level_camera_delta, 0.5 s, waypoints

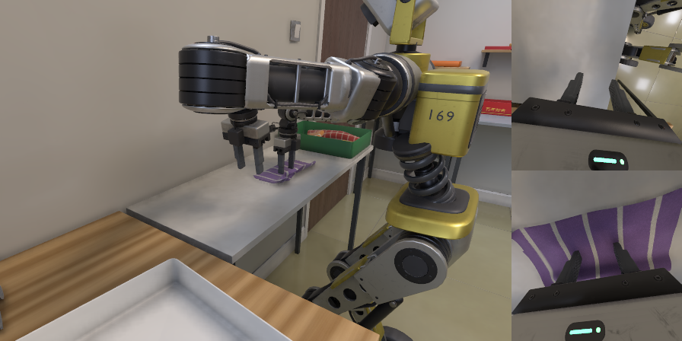R 115 399 1082, 0 100 0, 60 0 80, 59. L -12 270 746, 12 98 16, 79 0 -61, 49. Base. Camera 413, 0 35 94, 100 -1 0

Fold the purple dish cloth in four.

R501504500500501500482 L500500500 B500500500
